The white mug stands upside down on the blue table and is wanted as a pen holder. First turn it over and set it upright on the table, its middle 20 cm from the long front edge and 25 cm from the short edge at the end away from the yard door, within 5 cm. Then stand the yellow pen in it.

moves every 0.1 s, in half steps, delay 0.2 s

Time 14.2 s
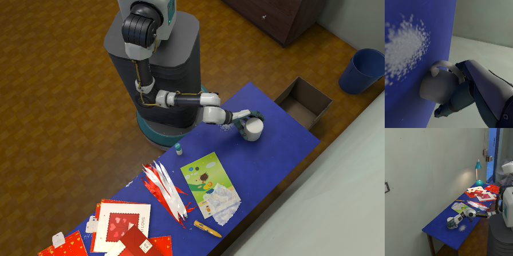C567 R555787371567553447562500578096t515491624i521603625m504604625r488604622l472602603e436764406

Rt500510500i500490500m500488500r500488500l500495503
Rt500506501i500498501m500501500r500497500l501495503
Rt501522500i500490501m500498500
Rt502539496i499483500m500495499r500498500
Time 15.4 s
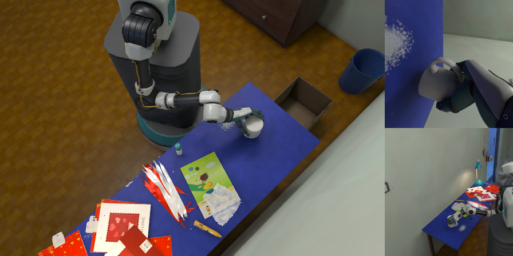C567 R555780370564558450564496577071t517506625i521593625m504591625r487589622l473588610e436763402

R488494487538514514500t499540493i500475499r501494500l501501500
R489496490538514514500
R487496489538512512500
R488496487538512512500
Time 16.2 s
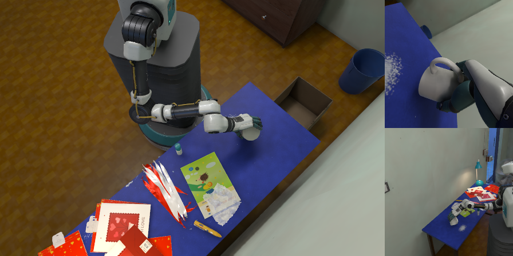C567 R549780365543588481579473554071t516506625i521592626m504591625r488588622l473588609e434755382

R488496485538514512500
R486498486538512514500
R486498486538512514500
R486498486538514514500
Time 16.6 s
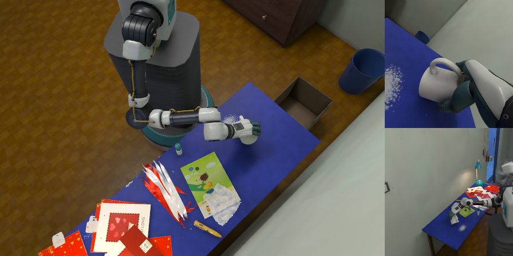C567 R547781363534594501586468539071t514505625i521592626m504591625r488589622l472588609e433749374

R488500485538514512500t501540493
R488498485538514512500
R486498484538512514500
R486500486538512514500
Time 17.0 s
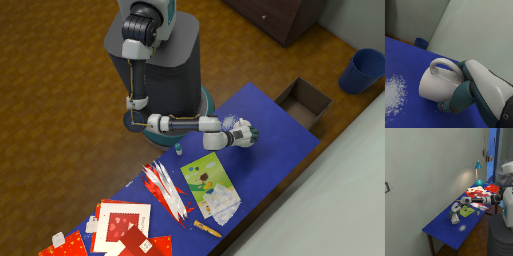C567 R544782361528594520591468525071t514505625i521592626m504591625r488589622l472588609e433743368

R488500487536512513500
R489500490532512512500t503540493
R490498492526510509500
R491498495519508507500
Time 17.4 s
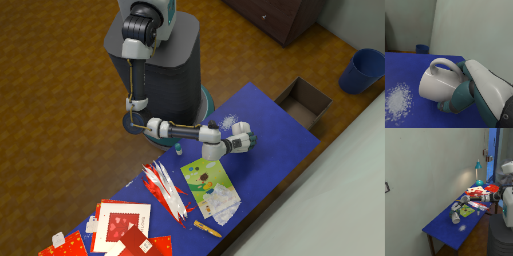C567 R541782358522587544596473507071t514506625i521592626m504591625r487589622l472588609e434740364

hold
R496494499504502501500
hold
hold
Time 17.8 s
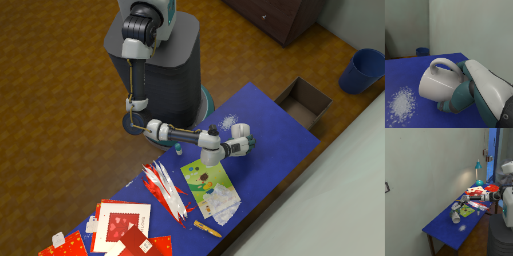C567 R540783357520583553597476500071t514506625i521592625m504591625r487589622l472588609e434738363

hold
R499512504503498499500
R499528504
R499534502504500499500
R500526500504500499500
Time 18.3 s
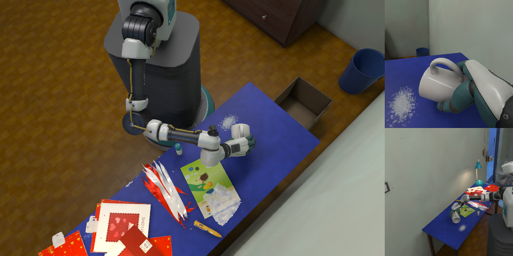C567 R540783357520582553597476500071t514506625i521592625m504591625r487589622l472588609e435739363

R499520502
R499516504502500501500
R499508504
hold
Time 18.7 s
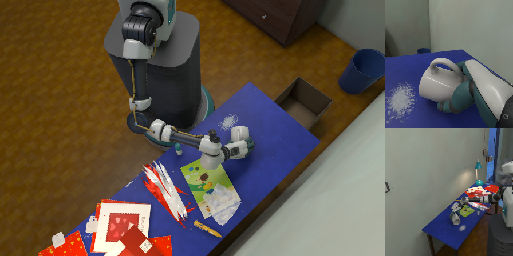C567 R540790357520580556597476499071t514506625i521592625m504591625r487589622l472588609e438742366

R497502501
hold
hold
R497504501t500521499i499487501m500494500r500497500
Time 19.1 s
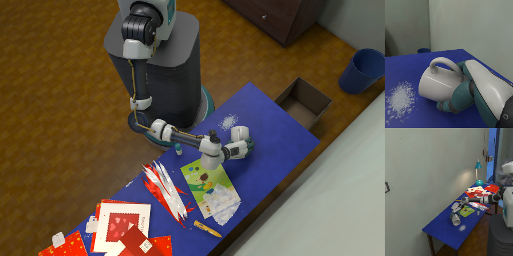C567 R540791358520580556597476499071t516506625i521592625m504591625r488588622l472588609e438743366

Rt499500500i500499500m500500501r500501500
Rt500498500i500502500m500502500r500502500l500502500
Rt499496500i500504500m500504500r500504500l500504499
Rt499488500i500509500m500510500r500511500l500512495
Ri500506500m500508500l500509496
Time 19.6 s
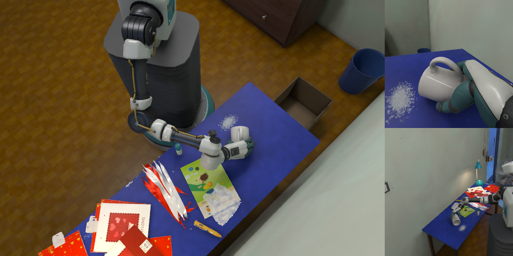C567 R540791358520580556597476499075t517504625i521594625m504592626r488590622l472588609e438743366

Rt499493500r500507500l500507497
Ri500498500l500505497
R499494502496502501500
R499490504485504501500t500507502m500499500r500497500l500501500
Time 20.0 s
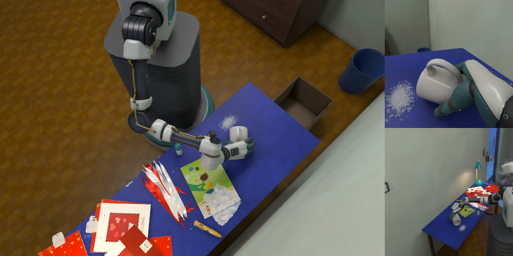C567 R540792358520580556597476499094t515492624i521602626m504601626r487600622l473596607e438743367

R496484505474506501500t500515503i500499500m500497500
R495482509466508500500t501522503i499495501m500495500
R494480511462510499500t501518502i500494501
R496482511460510498500t501512501i500493501m500497500r500499500l500499500
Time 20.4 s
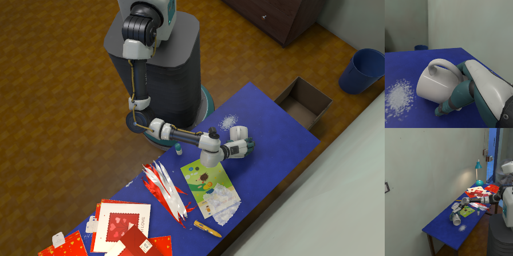C567 R540792358521583551597477499091t515493625i521598627m504600626r487599622l473598606e435743367

R498484510460510500500t501506501i500497501m500499500
R498484510460510500500t501502500i499500500m500501500
R498486510460510500500t501500500i500502499m500502500r500499500
R498490510460508500500t500498500i500503499m500503500
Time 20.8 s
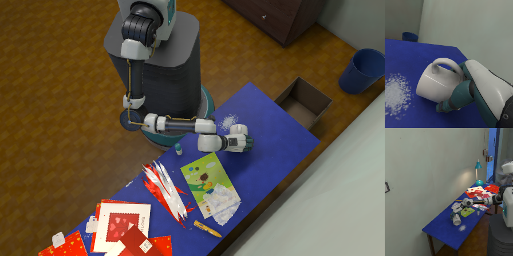C567 R539789358523594524597476498080t515500626i521596627m504596626r488597622l473597606e428745371

R499494508460510500500t499498499m500501500r500498500l500499501
R499498508460510500500t500498500i500505499m500502500r500505500l499504499
R500502506459510502500t500494498i500505498m500503499r500505500
R502504507459510502500t500495499m500503500
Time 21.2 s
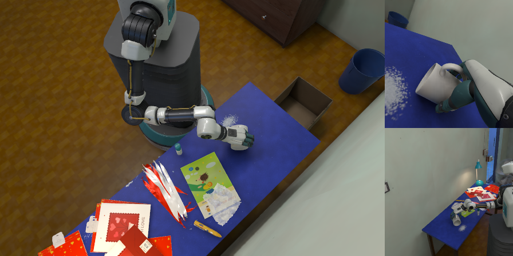C567 R539788359524597497597476498083t515499626i521596627m504598626r488596622l473597606e428753382

R502504507460510500500
R503504510460510500500t500499500
R501506509460510500500
R504508508463510502500
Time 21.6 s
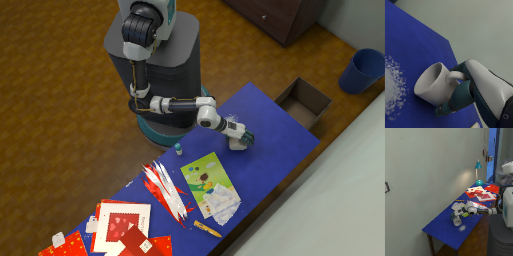C567 R539788359523593470597476498091t515492624i521597627m504601625r488601622l472599605e431761399

R502508505470508502500
R503506503474506501500t501501500
R501504503483502500500
Ri501507498
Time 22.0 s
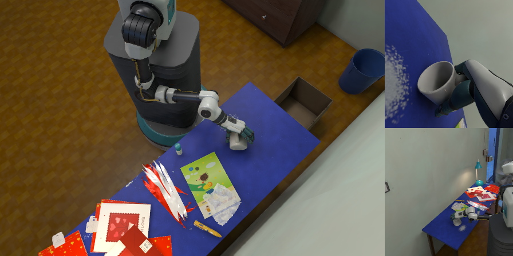C567 R540790359519583447597476498092t514492624i521596627m504601626r488601622l472599605e435766415

R499500502498500499500i501508498
Ri501507497
Ri500501499
Rt500506500i500495500m500495500r500495500l500495502
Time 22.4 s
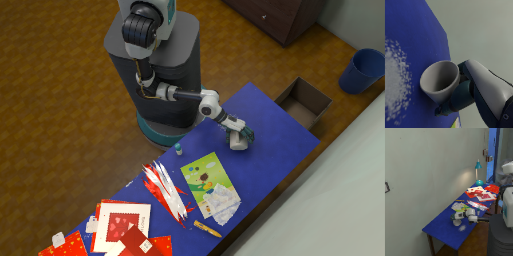C567 R540790359519579441597476499092t515493624i521599626m504601626r488601622l472599605e436766418

Rt500512500i500485501m500489500r500489500l501489504
Rt500512500i500486501m500489500r500489500
Rt500498500i500489500m500489500r500490500l500496501
Rt500508501i500500501m500502500r500499500l499505498
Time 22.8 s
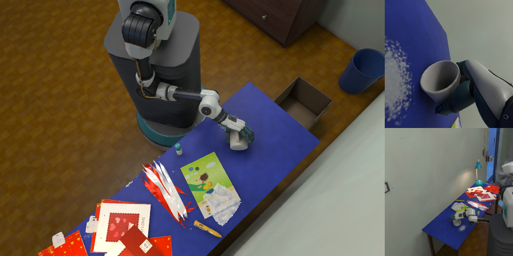C567 R540790359519579441597476499083t515498624i521597625m504596626r488596622l473592608e436766418

Rt501525500i499493501m500500499
Rt502543496i499486501m500497500
Rt502540495i499481500m500491500
R501490503t502540493i500477499m500488499r500494500l499502499
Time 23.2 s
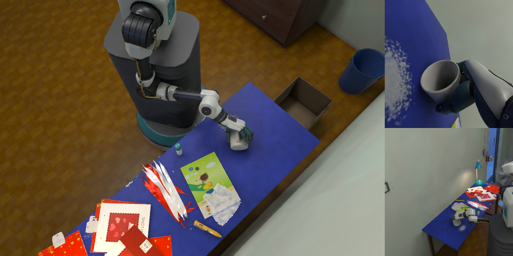C567 R540791359519579441597476499074t515502625i521591626m504592625r488590622l473587610e436766419

R499464502503502499500
R502438501506506494500r500494500
R504434501515512488500t500539493r500494500
R503454503523518483500
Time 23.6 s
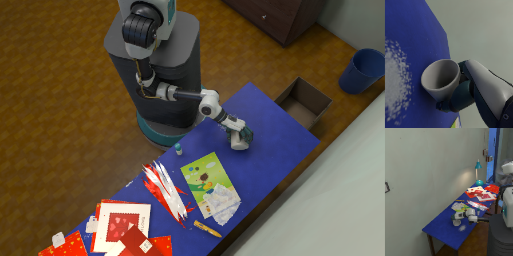C567 R540789359518579442597476498072t517505625i521591626m504591625r487589622l473587610e436766418

R503476503526520480500
R506486502527522478500
R505492504529522479500t499540493
R505494504529520479500
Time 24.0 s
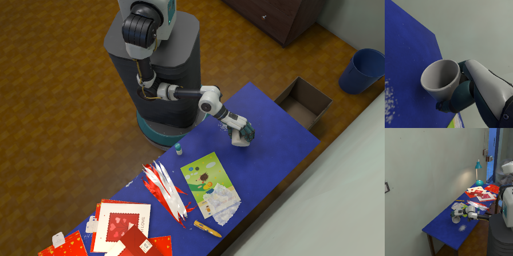C567 R540781359520584449594469487072t517504625i521591626m504591625r487588622l473586610e437766416

R505494504526520480500
R505494504526522480500
R505494504529522479500
R503494503529520479500
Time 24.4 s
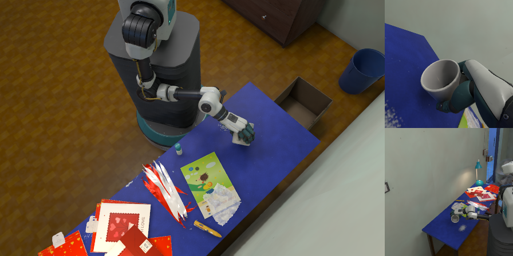C567 R542780360528589464584460465072t516504625i521590626m504591625r487588622l473586610e437766415

R503494503529520479500
R503494503526522480500
R503494503526522480500t499540493i499479499r501495500
R505496504527522478500
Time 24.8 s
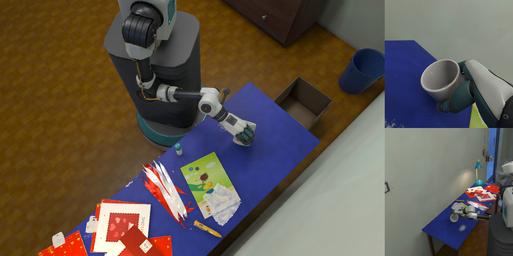C567 R543780361536590477572457445072t516504625i521590626m504591625r487588622l473586610e436766415

R503496503529520479500
R502496505529522479500
R502494505529522479500
R504496506529522479500
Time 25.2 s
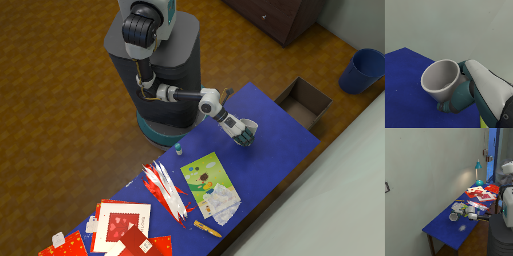C567 R545780361546588488556460428072t515504625i521590626m504591625r487588622l473587610e436766415

R505496504529520479500
R503496503526520480500
R502496505526522480500
R502496505528522480500
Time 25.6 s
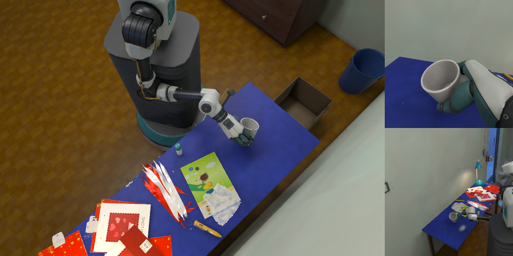C567 R546780362558582497540469414072t514504625i521590626m504591625r487589622l473587610e436766416

R504496506529522479500
R505496504529520479500
R502498505526520480500
R502498505523518483500
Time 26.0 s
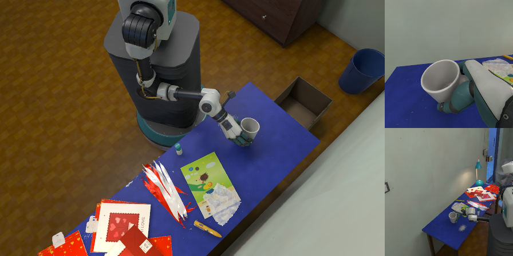C567 R547780363569573503523482404072t514504625i520590626m504591625r487589622l473587610e437766418

R502498505518514485500t502540494
R502496505514510490500
R499494502508506495500
R499494502
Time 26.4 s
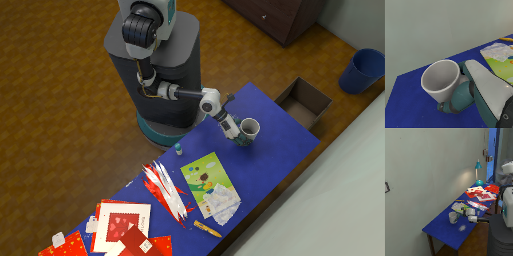C567 R548780364577563505510496401072t514504625i520590626m504591625r487589622l473587610e437766420

hold
hold
R499514504501500498500
R497532503
R497540503501500496500t503540494
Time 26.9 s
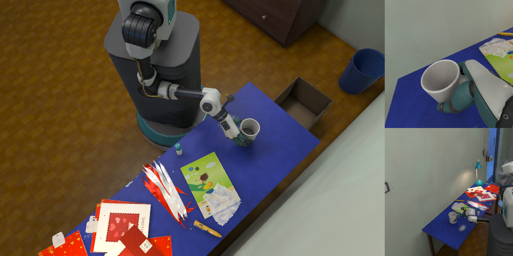C567 R549780364579561505507500400072t514504625i520590626m504591625r487589622l473587610e437766420

R497530501
R499526502
R499520502501500498500
R499510502
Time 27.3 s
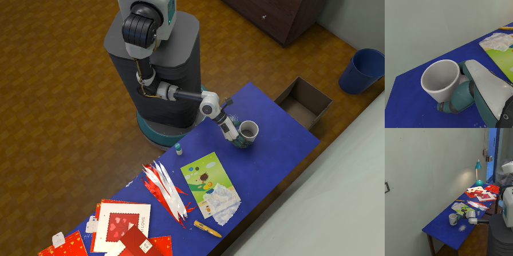C567 R549786364580559506507501400072t514504625i520590626m504591625r487589622l473588610e436766420

hold
hold
hold
hold
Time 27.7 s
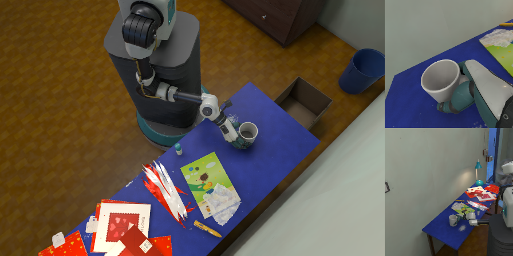C567 R549790364581558506507501400072t515504625i520590626m504591625r487589622l473588610e435766420

Rt501521499i500490500m500495500r500497500l500501500
Rt499500500i500499500m500499500r500500501l500499500
R499494502t500498500i500502500m500502500r500502500l500502499
Rt500496500i500504500m500504500r500504500l500504499
R499492502t501490500i500511500m500511500r500510499l500510496
R496492501t501487498i500510499m500513500r500514500l500512495
R474480497t500491499i500507499m500509500r500512500l499511495
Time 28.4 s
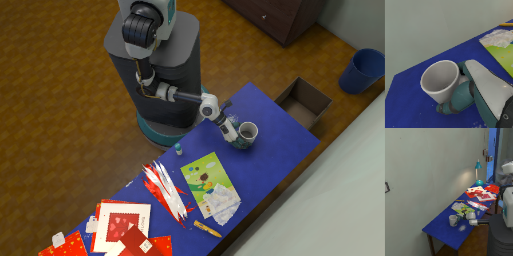C567 R549790364581558506507501400077t514500624i521592626m504593625r487591622l473590609e435766420

R448468492499502502500t500497499i500502499
R421450489499502504500
R410444485500502506500
R406462472500504517500
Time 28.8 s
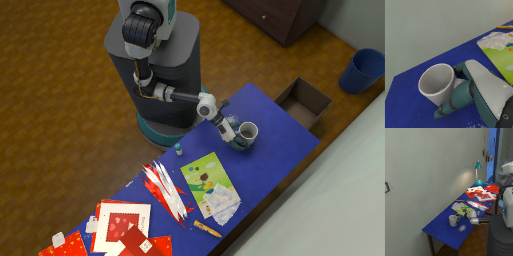C567 R546788363581558506507501400096t515488623i521601626m504604626r487604622l472602604e431765419

R412492455500506530500i501505499
R426518433498510535500
R443526416496514535500
R461524401495516532500
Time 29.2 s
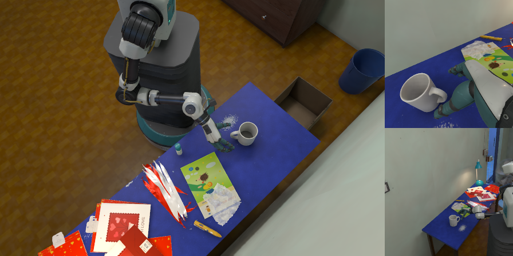C567 R526780358574567504504501400096t515489623i521601626m504605626r487605622l472603603e414759406

R472516394495516530500
R479508388498518525500
R481504389497518520500
R479500388498518518500
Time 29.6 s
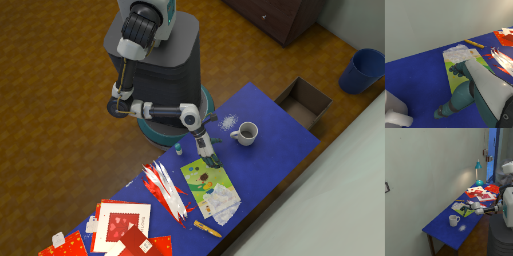C567 R517785342560580497496499400096t515489623i521604625m504605626r487605622l472603603e411750386

R478498390498520516500
R474496389502520513500
R472496390502520511500
R467492392501520509500
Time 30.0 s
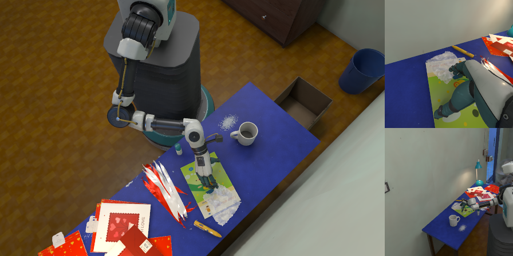C567 R512787319548587490484497401096t515489623i521605625m504605626r487605622l472603603e416742372

R462490393501520509500
R455490395502522505500
R451488399505522504500
R448486407503520503500
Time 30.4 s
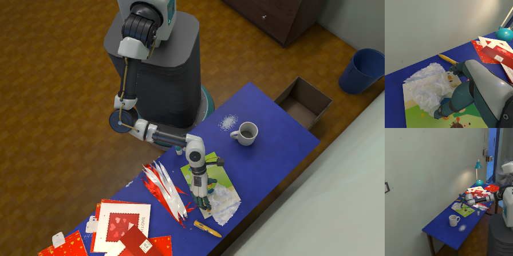C567 R506787297540591485471497404096t515489623i521605625m504605626r487605622l472603603e422735363

R450484416502518501500
R456486433502514501500
R464486451503512499500
R479488475
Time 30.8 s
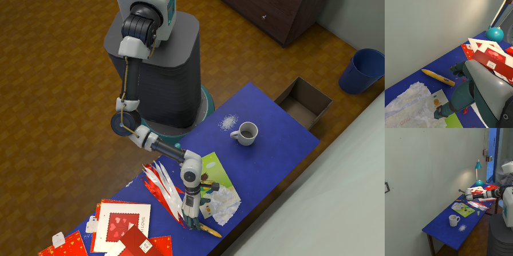C567 R496785275535592483457499409096t515489623i521605625m504605626r487605622l472603603e426730358

R492494493
hold
hold
hold
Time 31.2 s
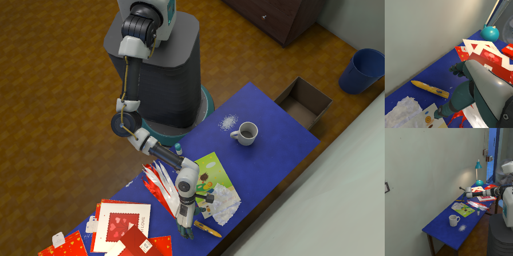C567 R491784269535592482453501412096t515489623i521605625m504605626r487605622l472603603e427728356

Ri499500500m500499500
Ri498500500m500483498r500492501l500499501
Ri496501500m501456485r501465496l502480506
Rt500499500i495501499m502444461r502439470l505449498
Rm502460454r503446452l507439471
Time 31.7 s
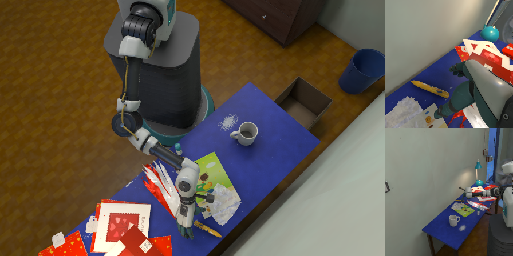C567 R491784269535592482453501412096t515489623i521605624m504600625r487604622l472603603e428728356

Rm502483465r502472451l505459452
Rl501487462
Rl500500482
Rr500501497l501500498
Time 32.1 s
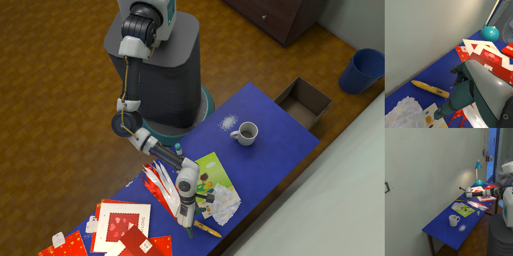C567 R491784269535592482453501412071t515488623i516603625m506545579r490540578l479538579e428728356

R499506502t500511501i499488500l501500497
R499526504
R499540504t500514501i500488500
R499538504t500512500i500489500
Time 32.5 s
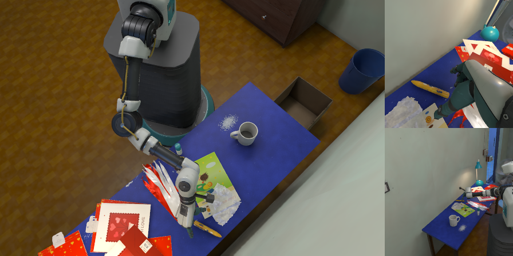C567 R491784268535592482453501412067t515490624i515601625m506544575r490540567l479539562e428729356

R499528502t500513500i500487500
R499522502t500513500i500488500
R499518504t500512500i500488500
R499518504t500510500i500495500
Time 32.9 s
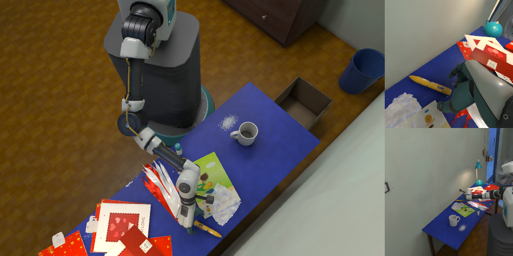C567 R491792269535592482453501412041t515507624i515583625m506544575r490540566l479539560e432734360

R499512502t500508500i500495500
R499506502t500502499i500494499m500500499r500500499
Rt501514497i502481496m500500497r500500497l500500498
Rt502527492i504471490
